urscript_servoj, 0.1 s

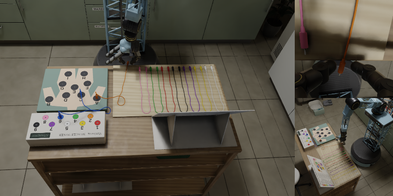R joints 0 60 -7 119 26 2 67, 565 -79 825, -1 -9 -100, -12 -99 9, 26, tips 0 -26 175, 30 122 159, 0 23 178, -30 123 158. Torso joints 704. Base. Camera 1691 -245 1970, -58 16 -80, 19 98 6
servoj([-0.0064, 1.0464, -0.1238, 2.0699, 0.4585, 0.0370, 1.1770])
rq_move(211)
set_thumb([0.000, -0.026, 0.175])
set_index([0.030, 0.122, 0.159])
set_middle([0.000, 0.023, 0.178])
set_ring([-0.030, 0.123, 0.158])
set_torso([0.704])
set_base([0.000, 0.000, 0.0000])

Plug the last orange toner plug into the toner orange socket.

servoj([0.0883, 1.0512, -0.0479, 2.0839, 0.4347, 0.0155, 1.1458])
rq_move(194)
set_thumb([0.000, -0.036, 0.178])
set_index([0.030, 0.125, 0.157])
set_ring([-0.030, 0.124, 0.157])
set_base([0.000, 0.000, 0.0004])
